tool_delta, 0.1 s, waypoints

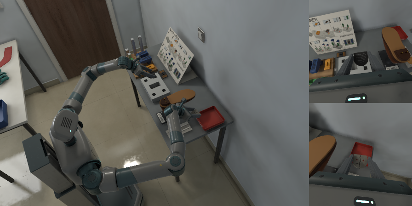R 134 1408 972, 62 68 39, 53 0 -85, 57. L -160 1316 1281, 65 72 23, 34 0 -94, 57. Base. Camera 1586, -8 79 61, 99 10 0

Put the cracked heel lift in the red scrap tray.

R500511603497501503490 L500500500501500500490 B499499500
